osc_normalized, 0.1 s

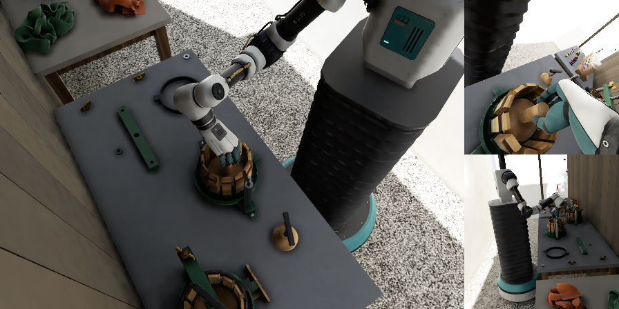R 385 -265 164, 2 1 -100, 0 100 1, 26, tips 15 26 124, 21 66 125, 4 68 125, -12 61 122, -28 64 109. Base. Camera 779 81 1104, -37 -31 -87, -62 78 -1

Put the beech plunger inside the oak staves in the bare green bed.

[0.002, 0.000, -0.004, 0.000, 0.000, 0.000, 0.77, 0.000, 0.000, 0.000, 0.000, 0.000, 0.000, 0.000, 0.000, 0.000, 0.000, 0.000, 0.000, 0.000, 0.000, 0.000, 0.000, 0.000, 0.000]
